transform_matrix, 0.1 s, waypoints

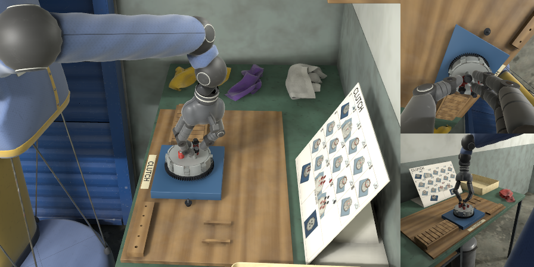R 685 -117 930, -21 17 -96, -82 -56 8, 18, tips 0 -21 177, 15 20 178, -15 20 178. Base. Camera 1049 -1318 1805, -23 80 -56, 96 26 -3
matrix: 0.526 -0.824 -0.211 0.685 -0.810 -0.561 0.169 -0.117 -0.258 0.082 -0.963 0.930; gripper: 0.018; thumb: 0.000 -0.021 0.177; index: 0.015 0.020 0.178; middle: -0.015 0.020 0.178
base: 0.000 0.000 0.000

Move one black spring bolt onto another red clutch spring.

matrix: 0.474 -0.806 -0.355 0.689 -0.767 -0.576 0.284 -0.120 -0.433 0.137 -0.891 0.923; gripper: 0.012; thumb: 0.000 -0.017 0.177; index: 0.015 0.016 0.178; middle: -0.015 0.016 0.178
base: 0.000 0.000 0.001
